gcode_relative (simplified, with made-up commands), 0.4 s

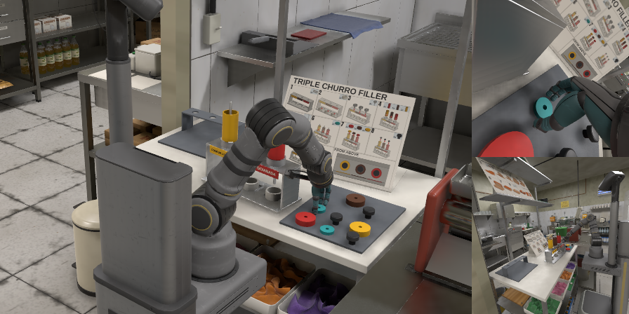R 473 -76 23, 0 0 -100, 99 16 0, 49, tips 13 8 105, 20 70 106, 5 70 105. Base. Camera -981 -808 890, 74 53 -41, 59 -81 3

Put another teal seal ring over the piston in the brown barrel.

G91 G1 X0.4 Y-0.1 Z-1.0 A0.0 B0.0 C0.0 S36.7
M100 (thumb) 0.4 7.3 0.0
M100 (index) 0.0 -7.3 0.0
M100 (middle) 0.0 -8.5 -0.1
